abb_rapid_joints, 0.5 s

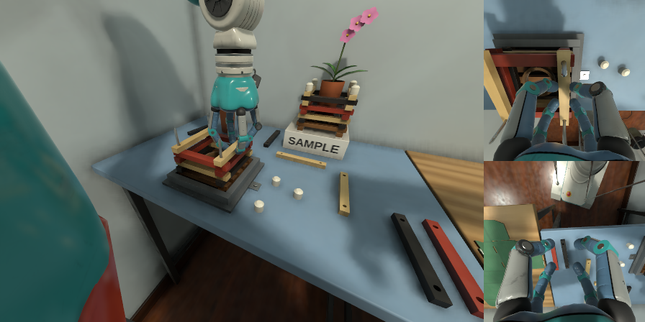R joints 110 38 -94 124 101 -66 44, 301 -58 164, 1 0 -100, 50 86 1, 44, tips 0 -28 123, 28 0 123, 0 29 123, -28 0 123. L joints 100 74 -114 131 -93 58 46, 342 283 94, 0 1 -100, 89 -46 0, 26, tips 0 19 123, 21 0 122, 0 -20 123, -20 0 123. Torso joints 433. Base. Head 45 33. Camera 140 63 246, 59 59 -54, 71 -71 0
T_ROB_R: MoveAbsJ [110.0,38.0,-93.7,124.4,101.3,-65.9,44.2], vmax, fine, tool0;
T_ROB_R: g_MoveTo 43.5;
T_ROB_R: Set_thumb [0.0,-28.3,123.3];
T_ROB_R: Set_index [28.2,0.0,122.7];
T_ROB_R: Set_middle [0.0,28.6,123.1];
T_ROB_R: Set_ring [-28.3,0.0,123.0];
T_ROB_L: MoveAbsJ [100.1,74.3,-113.7,131.3,-92.5,58.4,45.6], vmax, fine, tool0;
T_ROB_L: g_MoveTo 26.3;
T_ROB_L: Set_thumb [0.0,19.3,122.9];
T_ROB_L: Set_index [20.9,0.0,122.3];
T_ROB_L: Set_middle [0.0,-20.4,122.8];
T_ROB_L: Set_ring [-19.9,0.0,122.5];
Set_torso [432.9];
Set_base [0.0,0.0,0.0];
Set_head [45.0,32.9];

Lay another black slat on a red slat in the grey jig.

T_ROB_R: MoveAbsJ [110.1,38.0,-93.7,124.5,101.3,-65.9,44.3], vmax, fine, tool0;
T_ROB_R: g_MoveTo 43.6;
T_ROB_R: Set_index [28.8,0.0,122.7];
T_ROB_R: Set_middle [0.0,28.9,123.2];
T_ROB_R: Set_ring [-28.6,0.0,123.1];
T_ROB_L: MoveAbsJ [101.5,75.4,-113.0,132.0,-90.7,59.7,44.8], vmax, fine, tool0;
T_ROB_L: g_MoveTo 59.3;
T_ROB_L: Set_thumb [0.0,37.7,122.9];
T_ROB_L: Set_index [37.6,0.0,122.3];
T_ROB_L: Set_middle [0.0,-38.3,122.7];
T_ROB_L: Set_ring [-37.4,0.0,122.6];
